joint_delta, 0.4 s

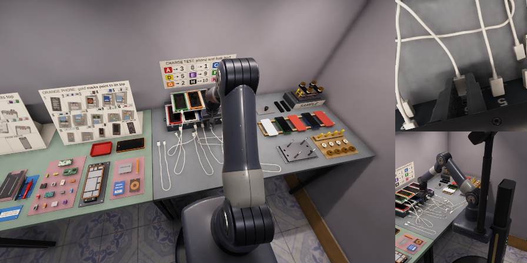R joints 5 56 75 0 50 -6, 576 -47 35, -1 0 -100, -1 100 0, 15. Torso joints 567. Base. Head -11 52. Camera 15 139 735, 60 -12 -79, -19 -98 0

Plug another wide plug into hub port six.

R498515465500519502486 B500500500 E500500
